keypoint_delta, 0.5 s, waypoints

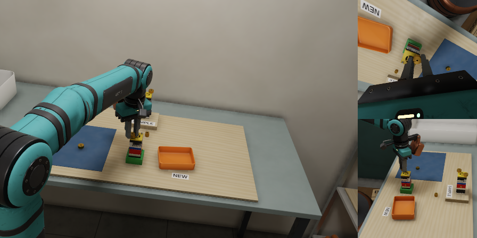R -68 694 974, 0 100 0, -81 0 -59, 19. Camera 1652, 7 53 84, 99 -13 0

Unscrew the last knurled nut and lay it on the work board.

R498493500484501489518500509
